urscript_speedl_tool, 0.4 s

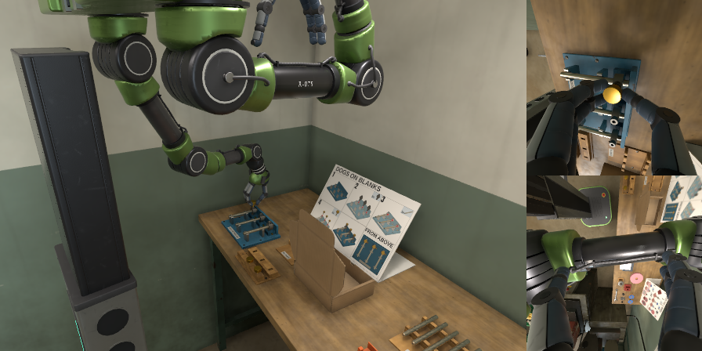R 49 11 685, 0 100 0, 80 0 60, 126, tips 0 -75 146, 12 74 147, -12 74 147. L -42 701 1354, -22 97 -10, 87 25 42, 17, tips 0 18 145, 12 -17 146, -12 -16 146. Base. Camera 1642, 0 39 92, 100 0 0

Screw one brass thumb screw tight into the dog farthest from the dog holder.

speedl(in_tool([0.000, 0.000, 0.000, 0.00, 0.00, 0.00]), a=5) # right
rq_move(0) # right
set_thumb([0.000, 0.000, 0.000]) # right
set_index([0.000, 0.000, 0.000]) # right
set_middle([0.000, 0.000, 0.000]) # right
speedl(in_tool([-0.006, -0.003, 0.000, 0.00, 0.51, 2.09]), a=5) # left
rq_move(251) # left
set_thumb([0.000, -0.010, -0.004]) # left
set_index([0.000, 0.008, -0.002]) # left
set_middle([0.000, 0.006, -0.003]) # left
set_base([0.000, 0.000, 0.000])
